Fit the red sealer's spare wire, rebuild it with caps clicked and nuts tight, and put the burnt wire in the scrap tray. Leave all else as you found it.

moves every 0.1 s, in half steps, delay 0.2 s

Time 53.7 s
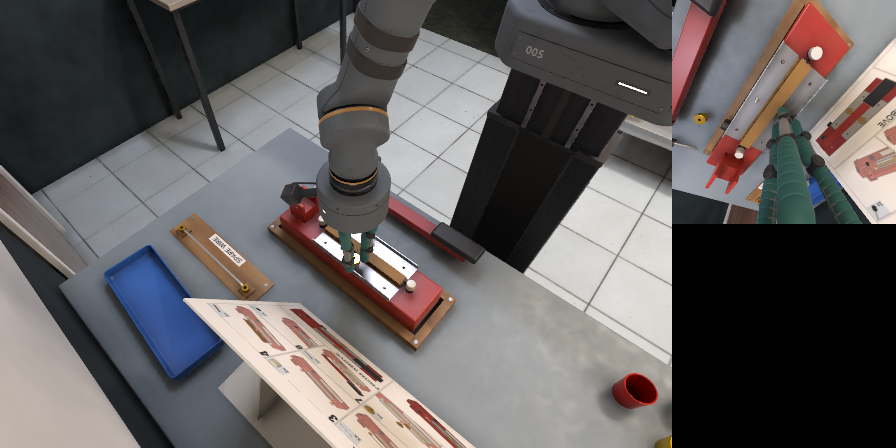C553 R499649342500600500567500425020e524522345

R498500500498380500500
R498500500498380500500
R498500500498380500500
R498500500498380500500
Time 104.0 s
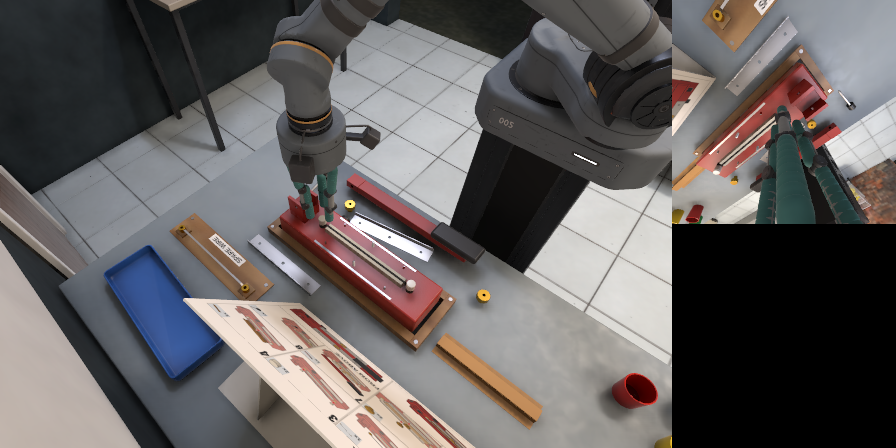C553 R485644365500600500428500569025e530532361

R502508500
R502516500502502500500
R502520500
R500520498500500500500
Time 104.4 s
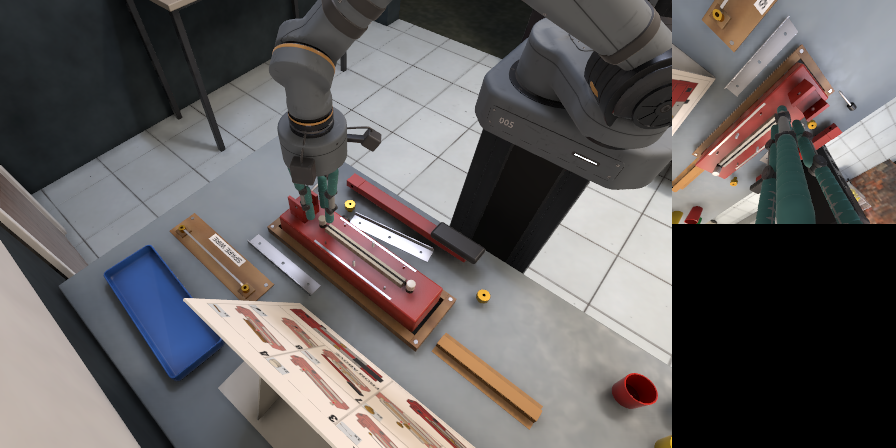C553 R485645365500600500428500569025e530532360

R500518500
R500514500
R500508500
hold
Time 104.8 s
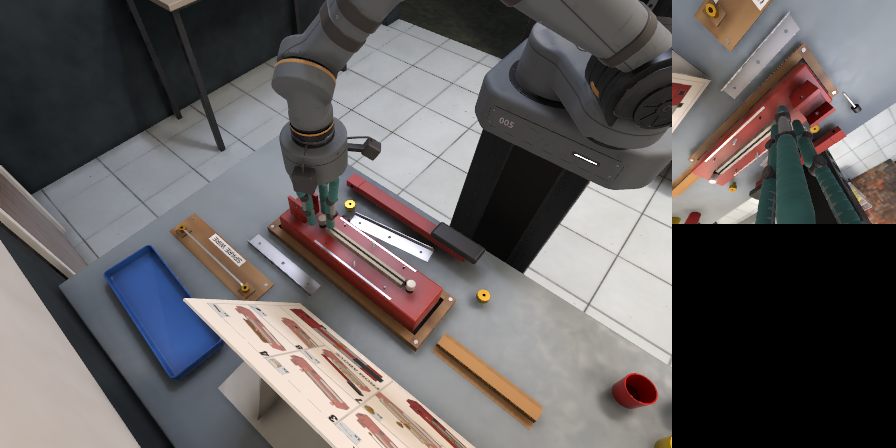C553 R485649365500600500428500569025e528535360

hold
R500500500500500500481
hold
hold
hold
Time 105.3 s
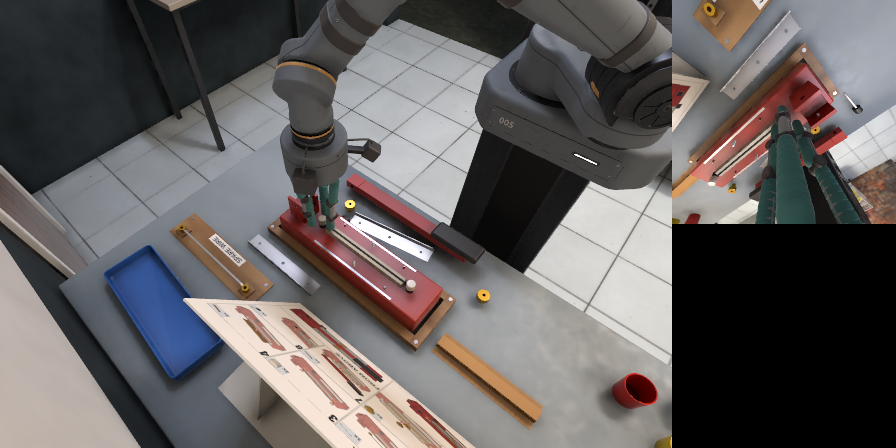C553 R485650364500600500428500570024e528535360

hold
hold
hold
hold
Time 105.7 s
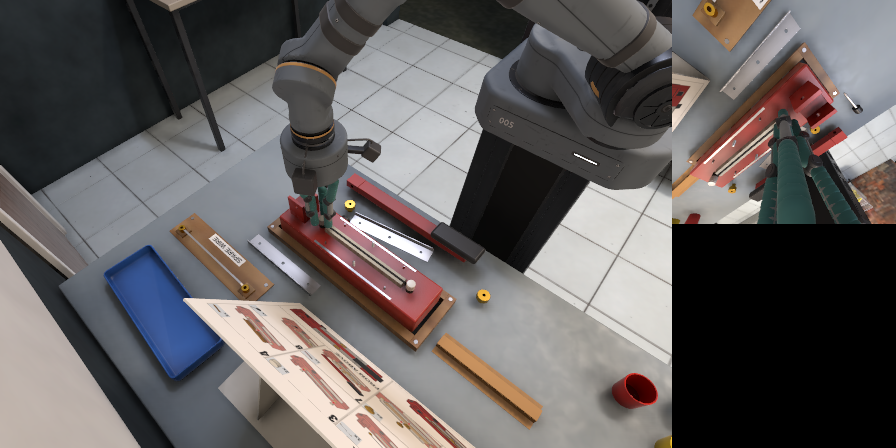C553 R485650364500600500428500570014e528535360

hold
R500498500
R500494500
R500492500
R500490500
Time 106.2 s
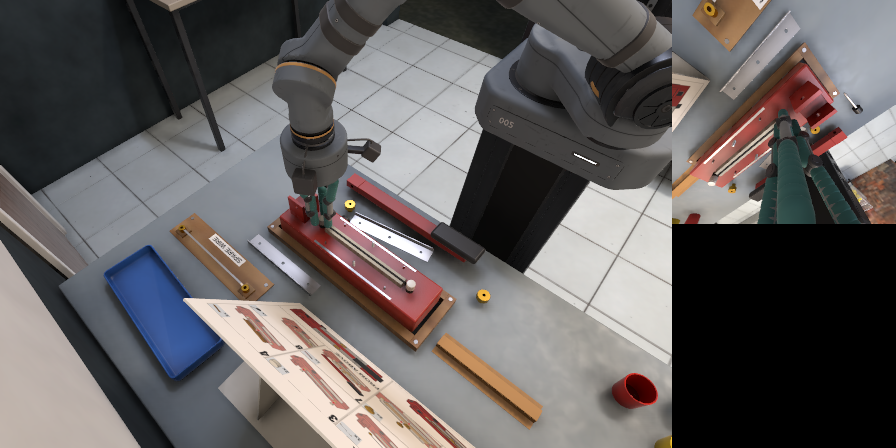C553 R485650364500600500428500570013e528535360

hold
R500498500
hold
hold
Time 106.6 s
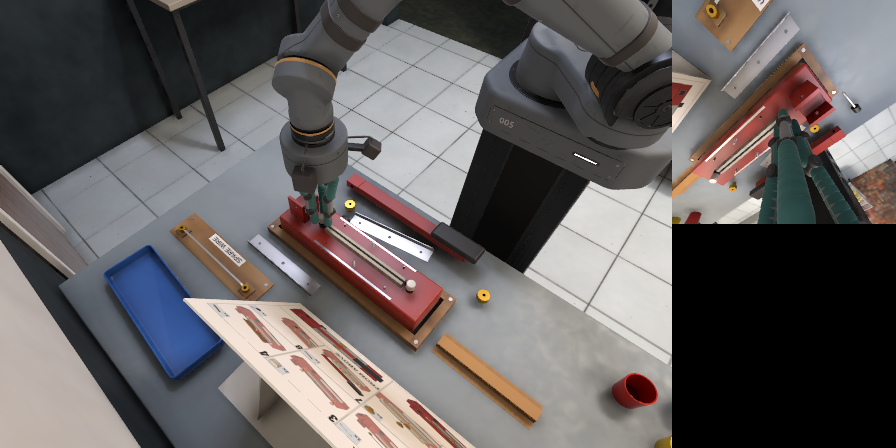C553 R485649364500600500428500570013e528534360

R500486500
R500468502
R503450512
R503444526
R505458547
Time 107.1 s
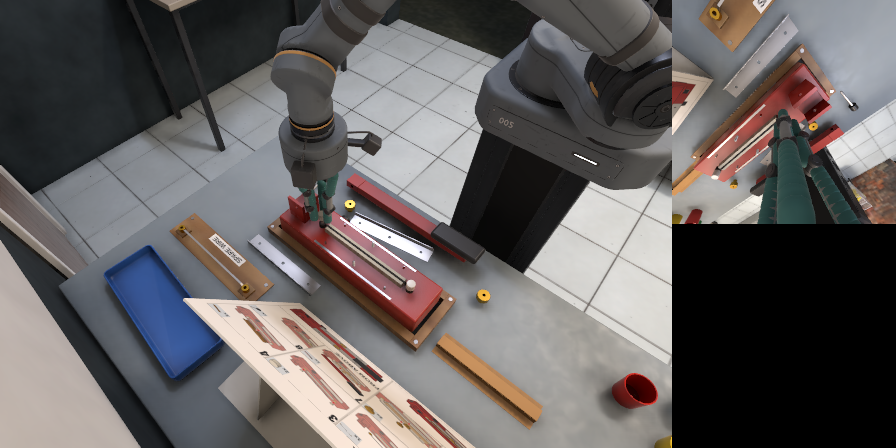C553 R485645365500600500428500569013e530532360

R508482563
R508510575
R510532579
R511554571e483534545
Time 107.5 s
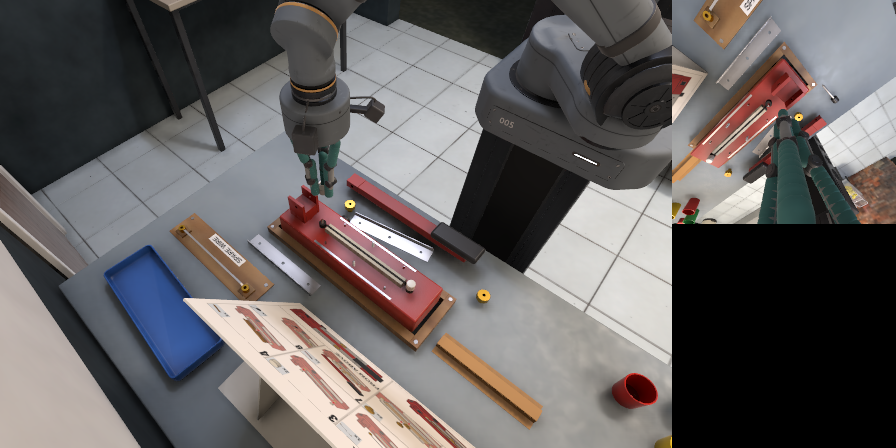C553 R486636374500600500428500569013e533527365

R508570561
R506582543
R503586528
R501576514
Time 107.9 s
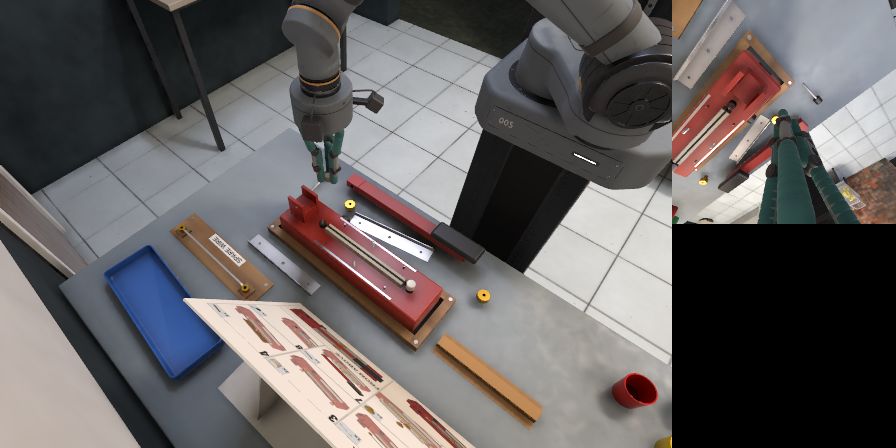C553 R489647389500600500428501570013e529533375

R499560506
R500540502
R500524500
R500512498
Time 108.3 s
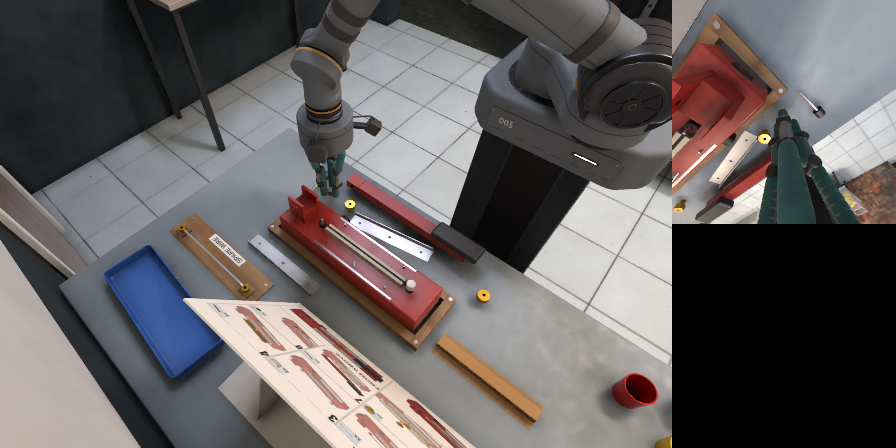C553 R489663393500600500428500570013e523543379

hold
hold
R500500500
hold
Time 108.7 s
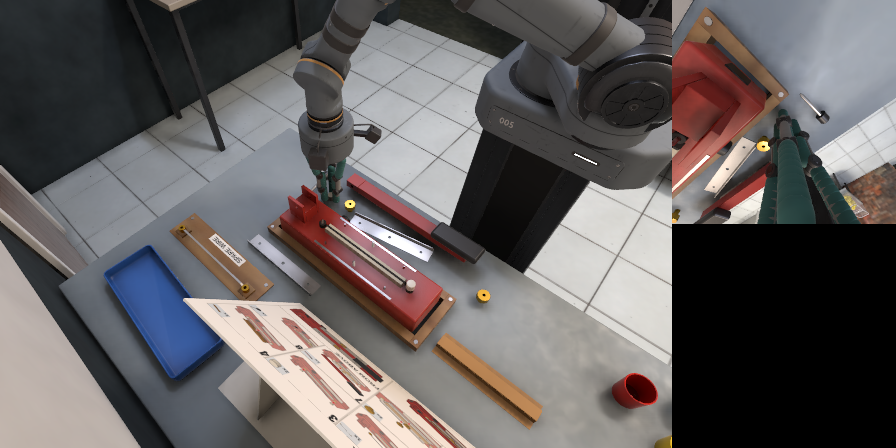C553 R489666394500600501428499570013e522545380

hold
hold
R500500500500500500510
hold
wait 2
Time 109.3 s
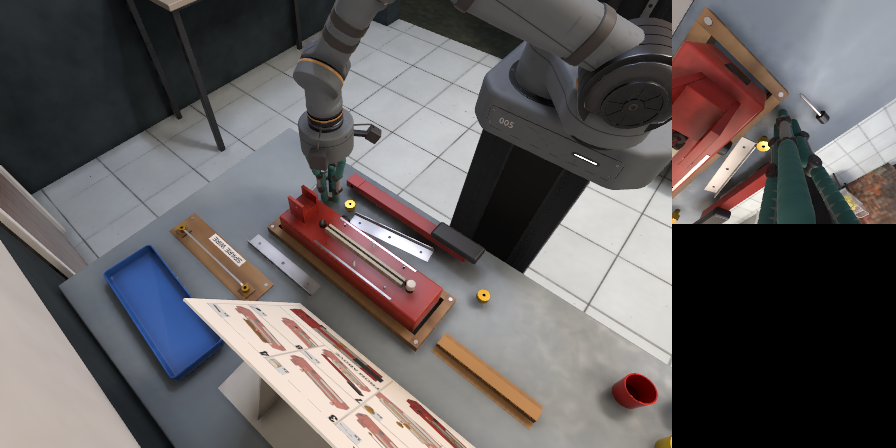C553 R489666394500600500428500570015e522545380

hold
hold
R500494498
R502476496
R507458489
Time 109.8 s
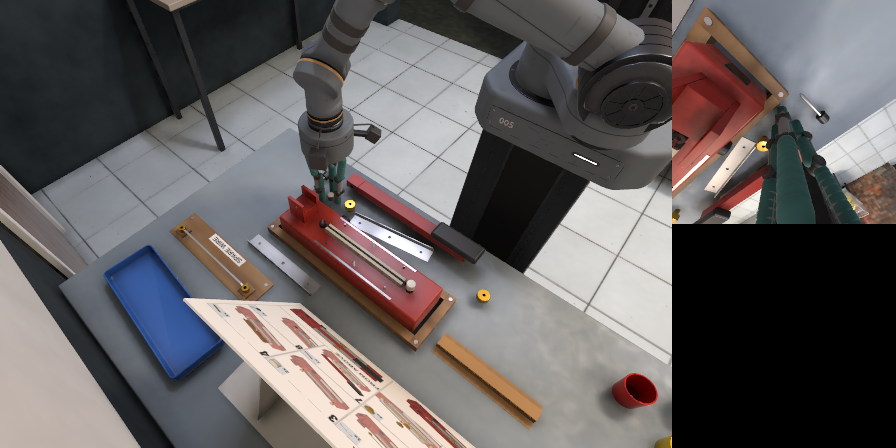C553 R489666394500600500428500570023e522545380

R515444473
R525440452500500500503
R538444427
R550454407
